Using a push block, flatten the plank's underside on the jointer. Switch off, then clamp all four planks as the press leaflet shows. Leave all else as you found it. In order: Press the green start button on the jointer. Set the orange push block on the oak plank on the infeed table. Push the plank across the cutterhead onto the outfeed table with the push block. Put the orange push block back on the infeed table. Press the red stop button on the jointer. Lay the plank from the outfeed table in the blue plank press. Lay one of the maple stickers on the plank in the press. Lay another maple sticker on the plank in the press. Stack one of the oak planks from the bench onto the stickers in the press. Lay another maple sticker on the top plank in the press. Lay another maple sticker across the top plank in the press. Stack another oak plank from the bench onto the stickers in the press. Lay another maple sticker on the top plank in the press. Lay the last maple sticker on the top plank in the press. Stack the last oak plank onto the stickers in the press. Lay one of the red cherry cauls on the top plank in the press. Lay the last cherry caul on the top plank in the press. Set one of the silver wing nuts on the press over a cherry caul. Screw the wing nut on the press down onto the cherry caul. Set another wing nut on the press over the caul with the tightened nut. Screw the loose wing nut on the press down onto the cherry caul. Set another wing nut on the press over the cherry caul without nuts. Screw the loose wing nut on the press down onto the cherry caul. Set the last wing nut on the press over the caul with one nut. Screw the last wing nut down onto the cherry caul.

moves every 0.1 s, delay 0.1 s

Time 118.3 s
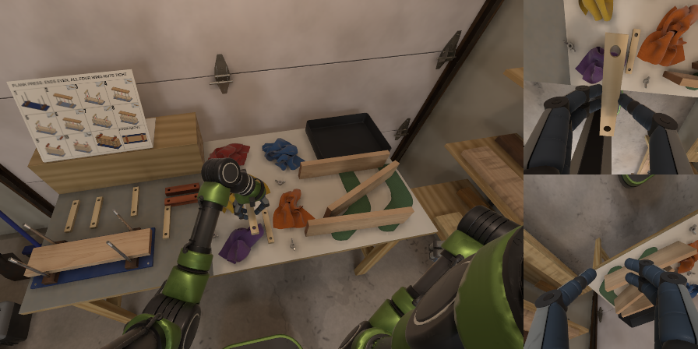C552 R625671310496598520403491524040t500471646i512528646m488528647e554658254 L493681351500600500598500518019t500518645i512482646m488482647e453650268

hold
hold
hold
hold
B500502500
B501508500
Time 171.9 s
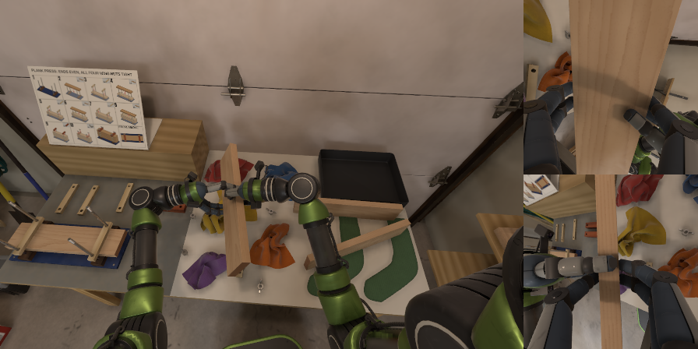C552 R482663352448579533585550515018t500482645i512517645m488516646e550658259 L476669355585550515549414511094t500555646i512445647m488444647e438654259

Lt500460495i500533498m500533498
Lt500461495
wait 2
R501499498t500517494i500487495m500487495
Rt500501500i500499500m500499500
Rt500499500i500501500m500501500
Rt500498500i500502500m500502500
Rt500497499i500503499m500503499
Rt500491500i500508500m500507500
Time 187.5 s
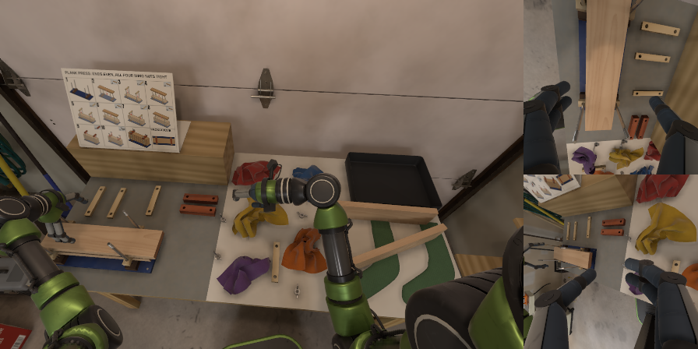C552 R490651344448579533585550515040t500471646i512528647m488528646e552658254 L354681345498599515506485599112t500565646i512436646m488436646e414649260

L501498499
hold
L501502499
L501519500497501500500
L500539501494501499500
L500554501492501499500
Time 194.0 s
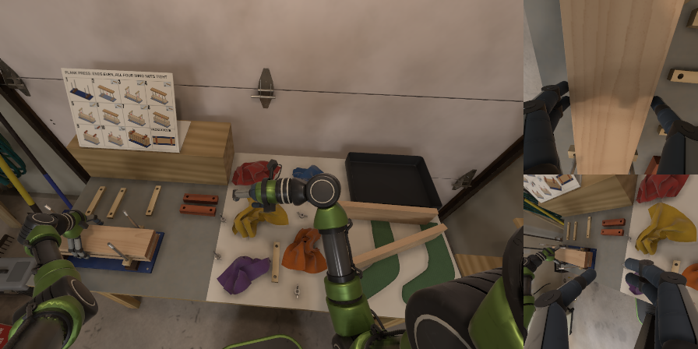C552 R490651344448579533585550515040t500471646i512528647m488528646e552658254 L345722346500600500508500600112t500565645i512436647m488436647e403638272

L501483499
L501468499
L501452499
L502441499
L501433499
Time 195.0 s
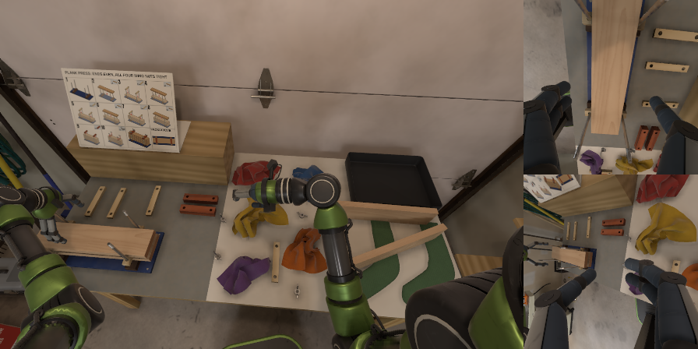C552 R490651344448579533585550515040t500471646i512528647m488528646e552658254 L345684346499600500508500600112t500565645i512436647m488436647e405641269

hold
hold
L501498499
hold
hold
B502506504
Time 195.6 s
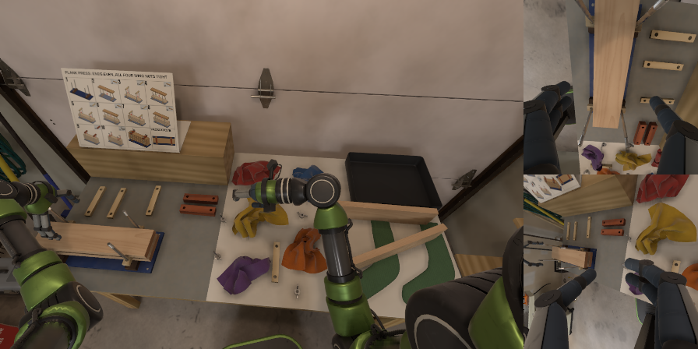C552 R490651344448579533585550515040t500471646i512528647m488528646e552658254 L345682346500600500508500600112t500565645i512436647m488436647e405641269

B506516510
B510528518
B513539524
B515548530
B517554533
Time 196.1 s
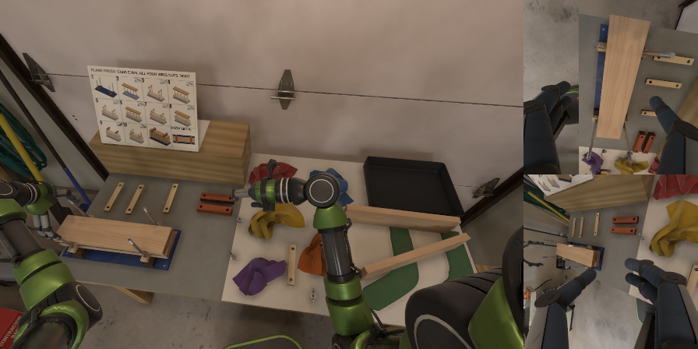C552 R489652344448579533585550515040t500471646i512528647m488528646e550658254 L344681346499600500508500600112t500565645i512436647m488436647e403641269

B518557536
B519558537
B518557536
B517553533
B515546529
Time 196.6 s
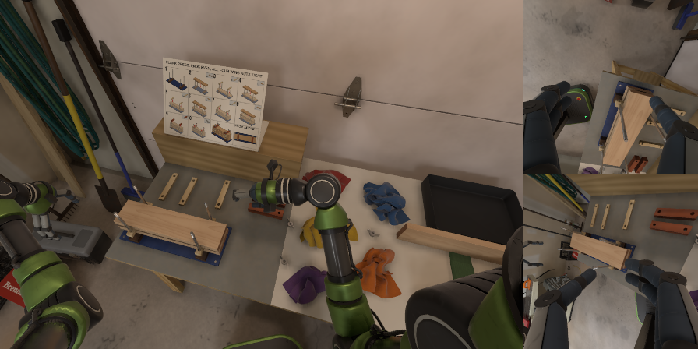C552 R491651344448579533585550515040t500471646i512528647m488528646e556658253 L345682346500600500508500600112t500565645i512436647m488436647e409641270

B513538525
B509528519
B506517511
B503507505
B505507505
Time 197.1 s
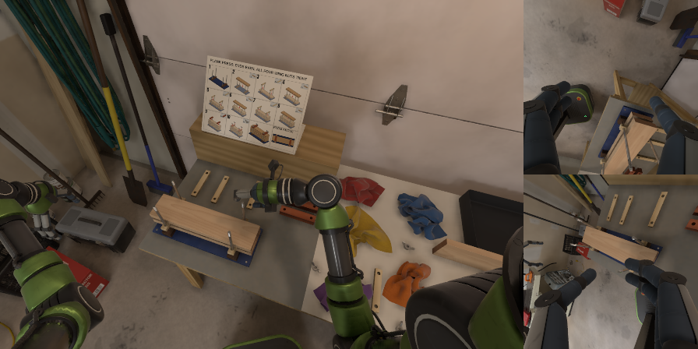C552 R492651344448579533585550515040t500471646i512528647m488528646e554658254 L346682346500600500508500600112t500565645i512436647m488436647e407641269

B511516511
B519528519
B526539527
B531547532
B534552535
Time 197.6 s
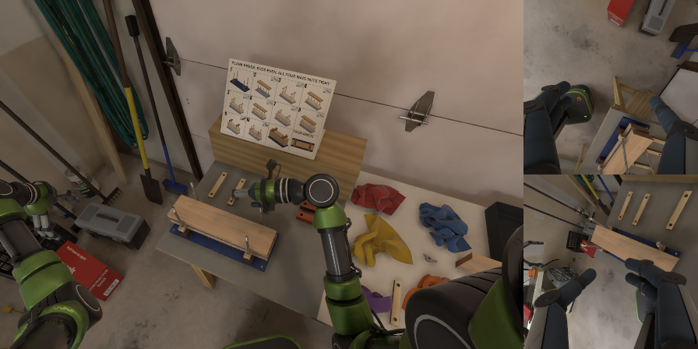C552 R489651344448579533585550516040t500471646i512528647m488528646e550658255 L343682346500600500508500600112t500565645i512436647m488436647e403640270

B534554537
B534553537
B532550535
B529545532
B525538527
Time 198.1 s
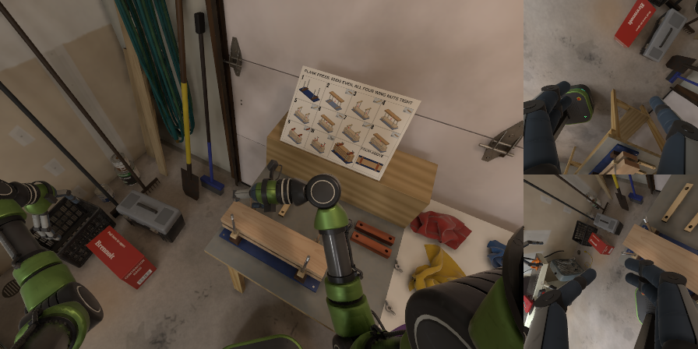C552 R491651343448579533585550515040t500471646i512528647m488528646e556658252 L345682346500600500508500600112t500565645i512436647m488436647e409641269

B520529521
B513519514
B506509506
hold
hold
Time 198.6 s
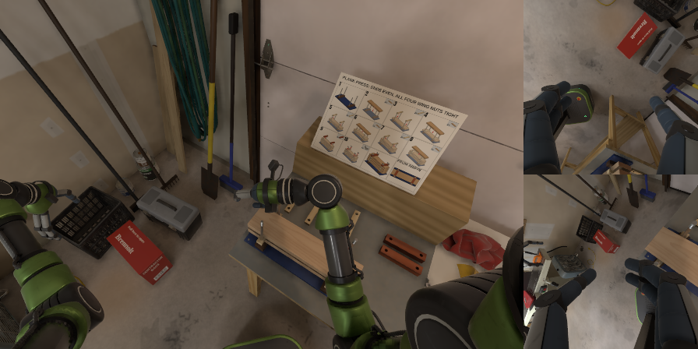C552 R492651343448579533585550515040t500471646i512528647m488528646e554658253 L346682346500600500508500600112t500565645i512436647m488436647e407641268

hold
hold
hold
hold
hold
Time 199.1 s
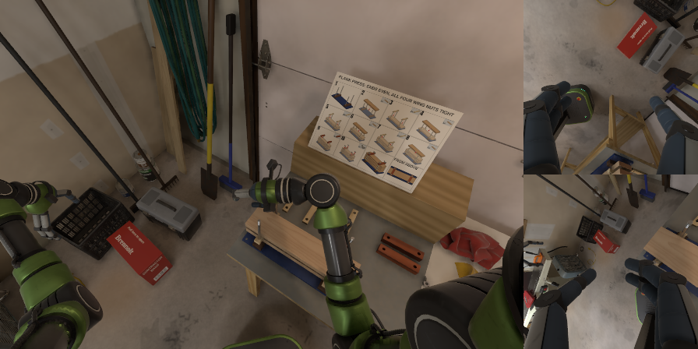C552 R490652344448579533585550515040t500471646i512528647m488528646e553658254 L345682346500600500508500600112t500565645i512436647m488436647e406641269

hold
hold
hold
hold
hold
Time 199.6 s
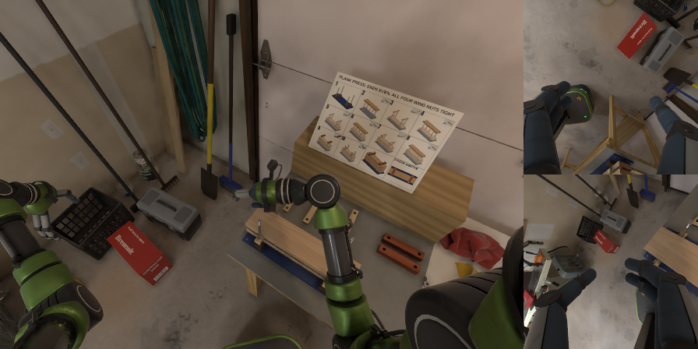C552 R490651344448579533585550515040t500471646i512528647m488528646e552658254 L345682346500600500508500600112t500565645i512436647m488436647e405641270

R513512514498504497500t500502500i500499500m500499501
R526524528497508495500t500504499i500497499m500498500
R539534539496511493500t500501500i500499500
R545538542495511492500m500499500
R549539541494512492500
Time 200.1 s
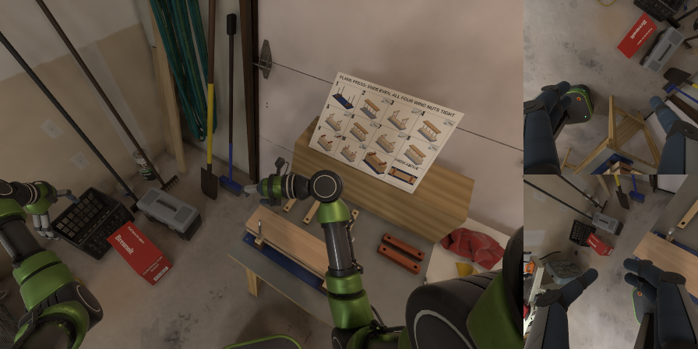C552 R500660354456583534589545505037t500473645i512526646m488526646e552658258 L345682346500600500508500600112t500565645i512436647m488436647e405641269

R551539538494512492500
R553539534494512492500
R555539531494512491500
R557539528493511491500
R558539525492511492500
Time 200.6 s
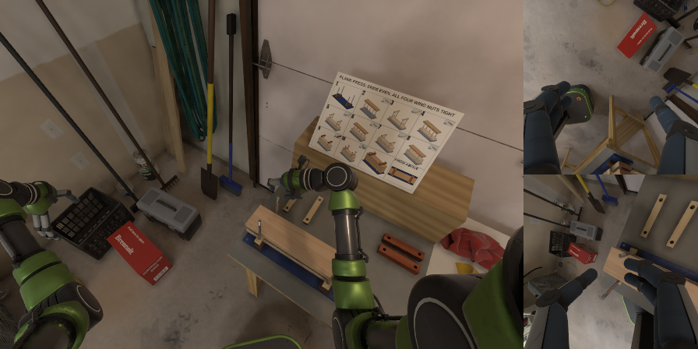C552 R521676368471590532593535487037t500472645i512527647m488526647e553657265 L345682346500600500508500600112t500565645i512436647m488436647e405641269

R560539522492511492500
R562538518492511492500
R563537514492511492500
R564537510491510493500
R565537506491510493500
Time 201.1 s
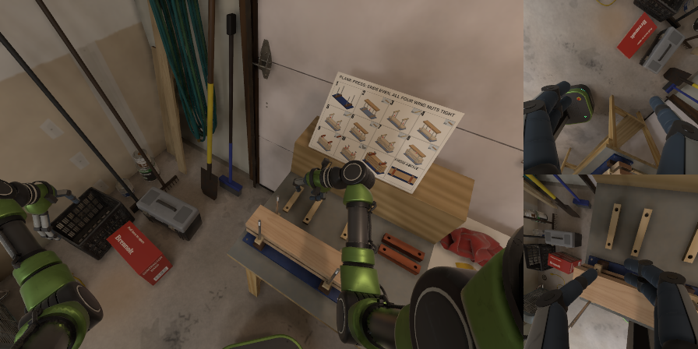C552 R545692375484596525593523471037t500472645i512527647m488526647e556656272 L345682346500600500508500600112t500565645i512436647m488436647e405641269

R566536502491510493500
R566536498490510494500
R566535494490510494500
R566535490489509494500
R565533486489509495500
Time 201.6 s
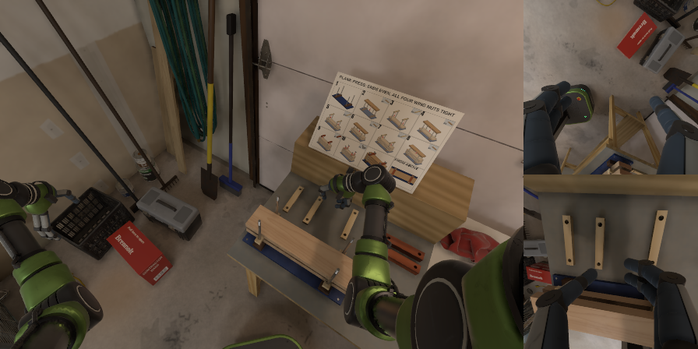C552 R574708374495599511589509455037t500472645i512527647m488526647e562654278 L345682346500600500508500600112t500565645i512436647m488436647e405641269

R564533481489509495500
R561530479490508496500
R544522483492506497500
hold
R510504495
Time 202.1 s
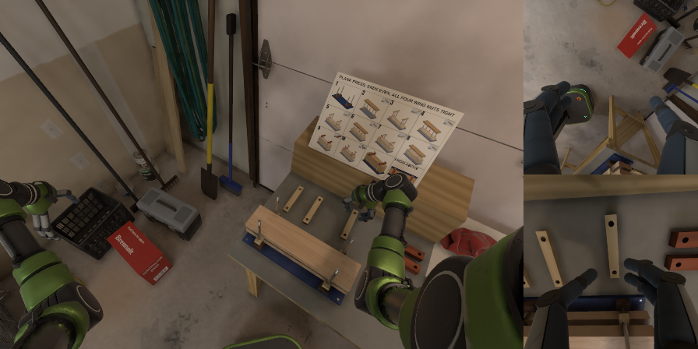C552 R591717368499600500585501447037t500472645i512527647m488526647e568652282 L345682346500600500508500600112t500565645i512436647m488436647e404641269

hold
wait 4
R500500500
hold
hold
R500499500
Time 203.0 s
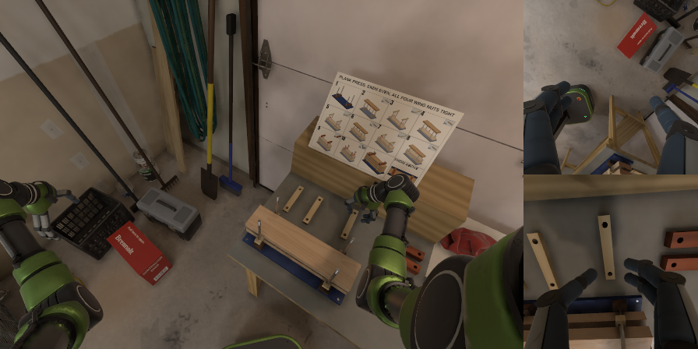C552 R592718368500600500585500447037t500472645i512527647m488526647e568652282 L345682346500600500508500600112t500565645i512436647m488436647e405641269

hold
hold
R499520502
R498540505
R497552505
R498551504
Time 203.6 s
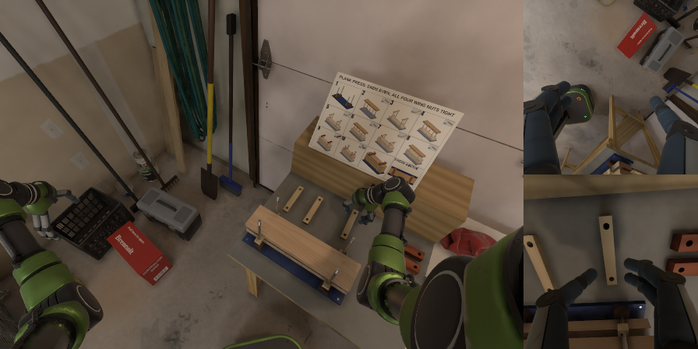C552 R592727370500600499585500447037t500472645i512527647m488526647e569650286 L345682346500600500508500600112t500565645i512436647m488436647e405641269

R499543502
R500534500
R500521499
hold
hold
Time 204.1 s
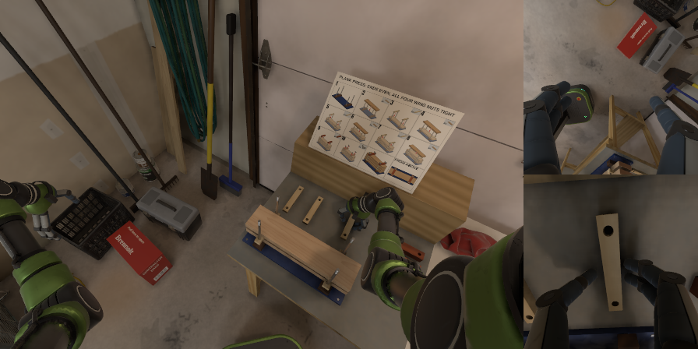C552 R591740370500600500585500447037t500472645i512527647m488526647e572647291 L345682346500600500508500600112t500565645i512436647m488436647e405641269

hold
hold
Rt500504500i500496500m500496500
Rt500505500i500495500m500495500
Rt500505500i500495500m500495500
Rt500505500i500495500m500495500
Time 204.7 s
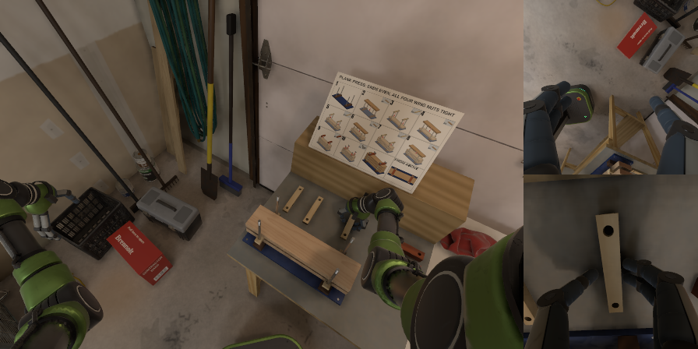C552 R592740371500600500585500447029t500476645i512523647m488522647e572647291 L345682346500600500508500600112t500565645i512436647m488436647e405641269

Rt500505500i500495500m500495500
Rt500505500i500495500m500495500
Rt500505500i500495500m500495500
Rt500501500i500499500m500499500
Rt500506498i500496499m500496499
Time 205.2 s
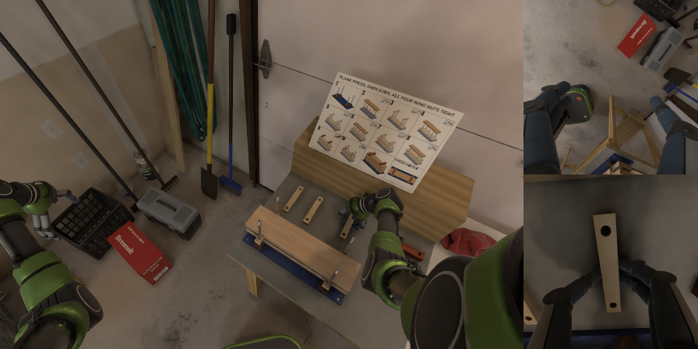C552 R592740371500600500585500447022t500479646i512518647m488518647e572647291 L345682346500600500508500600112t500565645i512436647m488436647e405641269

Rt500511496i500493497m500493497
Rt500514494i500490496m500490496
hold
Ri500490496m500489496
R500500499t500512496
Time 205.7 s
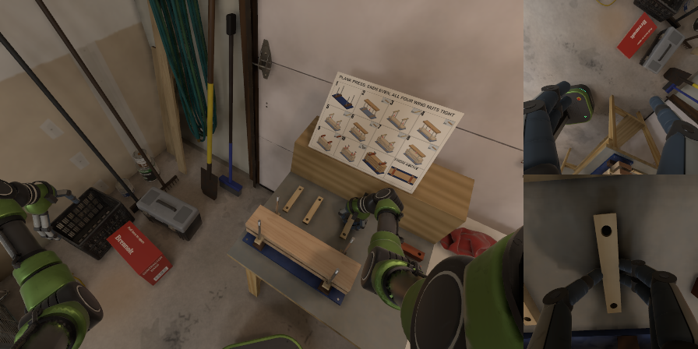C552 R592740370500600500585500447019t500482645i512518646m488517646e572647291 L345682346500600500508500600112t500565645i512436647m488436647e405641269

hold
hold
R496480497498500501500
R489461493494498501500
R476451487489496502500
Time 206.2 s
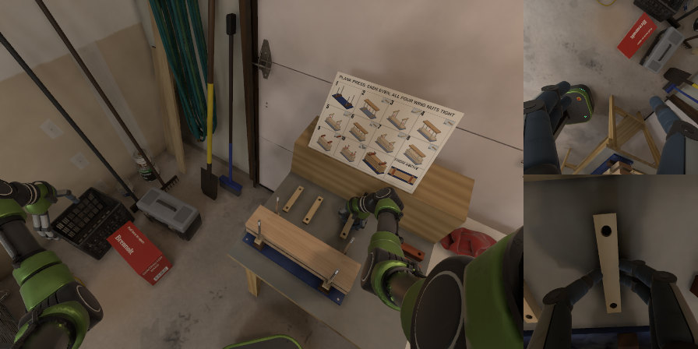C552 R590736370500600498585499447019t500481645i512517646m488517646e570648289 L345682346500600500508500600112t500565645i512436647m488436647e404641269

R464452482484494501500
R454455482482494500500
R449455488483496497500
R448453498489501495500
R449450507496505494500
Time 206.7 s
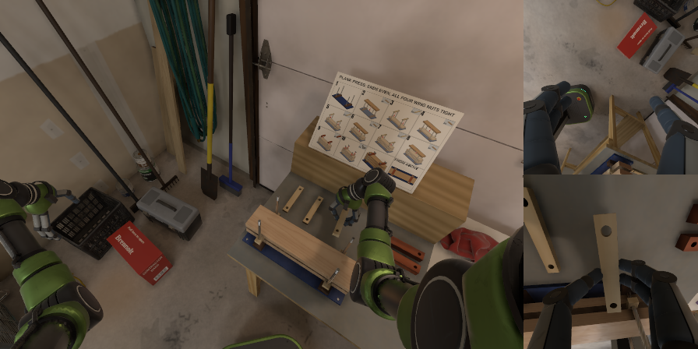C552 R574717365502597478588488453019t500481645i512517646m488517646e563651286 L345682346500600500508500600112t500565645i512436647m488436647e405641269

R449449511501507495500
R448449509504508496500
R446452505506507497500
R444454500507505498500
R441459495507503500500
